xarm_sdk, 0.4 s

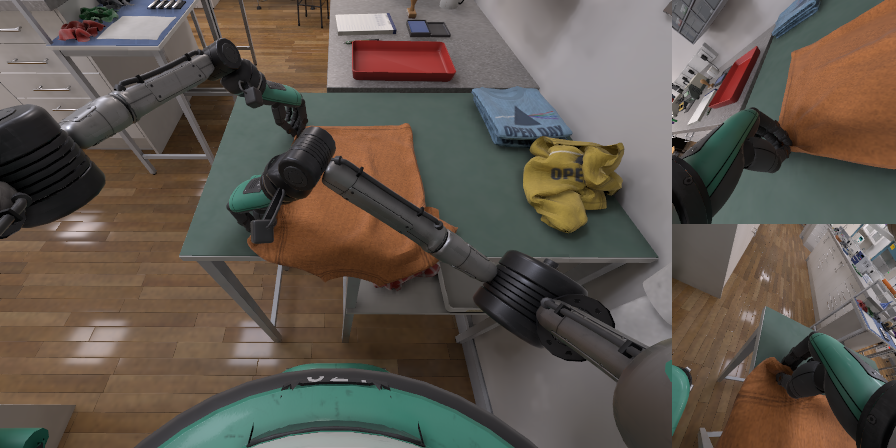R 373 138 916, 0 0 -100, 31 95 0, 0, tips 14 42 123, 17 57 126, 4 55 125, -13 48 122, -27 50 110. L 658 103 915, 3 -5 -100, -52 85 -5, 0, tips 15 -48 121, 21 -58 125, 4 -50 122, -13 -52 122, -28 -54 109. Base. Head 0 52. Camera 104 0 1340, 56 0 -83, 0 -100 0
right.set_servo_cartesian([373.0, 138.3, 915.6, 179.9, 0.0, 162.0])
right.set_gripper_position(0)
right.move_thumb(14.2, 42.2, 122.8)
right.move_index(17.1, 57.5, 126.3)
right.move_middle(4.0, 54.7, 125.2)
right.move_ring(-12.5, 48.4, 122.0)
right.move_little(-27.2, 50.3, 109.7)
left.set_servo_cartesian([658.2, 102.6, 915.1, -176.9, -0.1, -148.7])
left.set_gripper_position(0)
left.move_thumb(15.0, -47.8, 120.8)
left.move_index(21.2, -58.1, 125.4)
left.move_middle(4.0, -50.0, 122.2)
left.move_ring(-12.7, -51.8, 121.5)
left.move_little(-28.0, -53.9, 109.1)
base.move(0.0, 0.0, 0.0)
head.move(0.0, 52.0)

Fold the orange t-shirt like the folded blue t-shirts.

right.set_servo_cartesian([374.3, 133.8, 932.5, 180.0, 0.0, 161.0])
right.move_thumb(18.9, 68.6, 109.6)
right.move_index(19.3, 36.8, 118.1)
right.move_middle(4.0, 47.2, 121.8)
right.move_ring(-12.5, 48.6, 122.0)
left.set_servo_cartesian([658.7, 100.3, 923.1, -176.6, -0.1, -148.1])
left.move_thumb(18.5, -67.4, 110.7)
left.move_index(20.0, -40.4, 118.5)
left.move_middle(4.9, -47.3, 121.5)
left.move_ring(-12.7, -51.7, 121.5)
left.move_little(-27.0, -53.0, 109.1)
base.move(-0.1, 0.0, 0.0)
